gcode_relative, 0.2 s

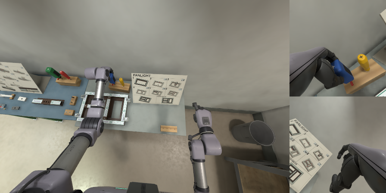R 402 -292 296, 61 -6 -79, 79 14 60, 31, tips 15 14 110, 24 78 111, 5 43 74, -11 40 66, -27 38 60. L 652 317 201, -1 -3 -100, -100 10 1, 36, tips 13 -22 124, 23 -72 125, 5 -73 126, -12 -66 122, -32 -67 109. Base. Camera 216 4 944, 36 3 -93, 8 -100 0

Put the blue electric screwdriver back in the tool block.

T1 G91 G1 X0.0 Y0.0 Z0.0 A0.0 B0.0 C0.0 S31.1
T2 G91 G1 X0.0 Y0.0 Z0.0 A0.0 B0.0 C0.0 S20.3
